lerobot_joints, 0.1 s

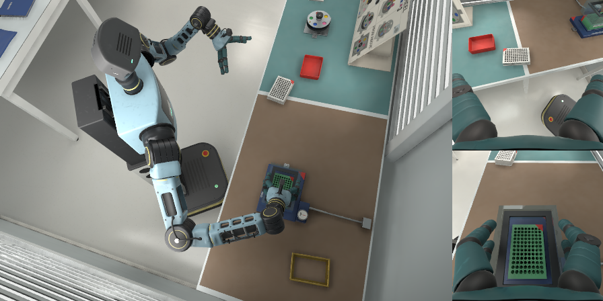R joints -27 59 33 101 107 -73 24, 432 -405 120, 45 61 -65, 81 -58 1, 96, tips 19 -56 131, 19 56 131, -19 66 128, -19 -66 128. L joints 13 29 0 133 -120 93 -103, 455 150 201, 47 -57 -68, -77 -64 1, 112, tips 19 95 113, 19 -95 113, -19 -92 115, -19 93 114. Torso joints 727. Base. Camera 263 -648 1218, 1 38 -93, 94 -32 -12
{"right_j1.pos": -27.3, "right_j2.pos": 59.2, "right_j3.pos": 33.0, "right_j4.pos": 100.7, "right_j5.pos": 107.4, "right_j6.pos": -72.8, "right_j7.pos": 24.0, "right_grip.pos": 86, "right_thumb_x.pos": 18.6, "right_thumb_y.pos": -56.2, "right_thumb_z.pos": 131.3, "right_index_x.pos": 18.6, "right_index_y.pos": 55.8, "right_index_z.pos": 131.3, "right_middle_x.pos": -18.6, "right_middle_y.pos": 66.0, "right_middle_z.pos": 128.4, "right_ring_x.pos": -18.6, "right_ring_y.pos": -66.0, "right_ring_z.pos": 128.4, "left_j1.pos": 12.9, "left_j2.pos": 28.8, "left_j3.pos": -0.3, "left_j4.pos": 133.0, "left_j5.pos": -120.1, "left_j6.pos": 92.6, "left_j7.pos": -103.1, "left_grip.pos": 100, "left_thumb_x.pos": 18.6, "left_thumb_y.pos": 94.6, "left_thumb_z.pos": 112.8, "left_index_x.pos": 18.6, "left_index_y.pos": -94.8, "left_index_z.pos": 112.7, "left_middle_x.pos": -18.6, "left_middle_y.pos": -92.1, "left_middle_z.pos": 114.6, "left_ring_x.pos": -18.6, "left_ring_y.pos": 92.8, "left_ring_z.pos": 114.1, "t1.pos": 727.4, "forward.pos": 0.0, "left.pos": 0.0, "turn_left.pos": 0.0}

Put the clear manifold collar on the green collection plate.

{"right_j1.pos": -27.2, "right_j2.pos": 58.7, "right_j3.pos": 31.7, "right_j4.pos": 100.1, "right_j5.pos": 106.9, "right_j6.pos": -72.0, "right_j7.pos": 23.4, "right_grip.pos": 86, "right_thumb_x.pos": 18.6, "right_thumb_y.pos": -55.9, "right_thumb_z.pos": 131.5, "right_index_x.pos": 18.6, "right_index_y.pos": 56.4, "right_index_z.pos": 131.4, "right_middle_x.pos": -18.6, "right_middle_y.pos": 12.6, "right_middle_z.pos": 129.3, "right_ring_x.pos": -18.6, "right_ring_y.pos": -12.7, "right_ring_z.pos": 129.2, "left_j1.pos": 12.9, "left_j2.pos": 28.8, "left_j3.pos": -0.3, "left_j4.pos": 133.1, "left_j5.pos": -120.1, "left_j6.pos": 92.6, "left_j7.pos": -103.2, "left_grip.pos": 100, "left_thumb_x.pos": 18.6, "left_thumb_y.pos": 94.4, "left_thumb_z.pos": 112.4, "left_index_x.pos": 18.6, "left_index_y.pos": -94.9, "left_index_z.pos": 112.8, "left_middle_x.pos": -18.6, "left_middle_y.pos": -93.6, "left_middle_z.pos": 113.1, "left_ring_x.pos": -18.6, "left_ring_y.pos": 94.5, "left_ring_z.pos": 112.3, "t1.pos": 727.5, "forward.pos": 0.0, "left.pos": 0.0, "turn_left.pos": 0.0}
